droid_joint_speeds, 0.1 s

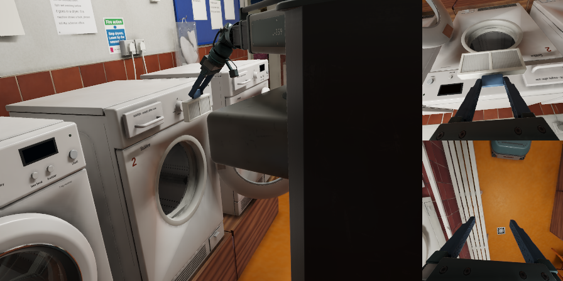R joints 0 153 189 0 -90 0, 794 -169 1103, 0 0 -100, 0 100 0, 80. L joints 53 58 72 -33 -64 55, 338 751 1162, -13 65 -75, -98 -18 1, 49. Torso joints 853. Camera -489 -33 1344, 71 63 -31, 64 -76 -10

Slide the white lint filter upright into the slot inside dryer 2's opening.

[0.01, 0.000, 0.001, -0.01, 0.00, -0.01, 0.00, 0.00, 0.002, 0.001, 0.00, 0.00, 0.00, 0.51, -0.076]
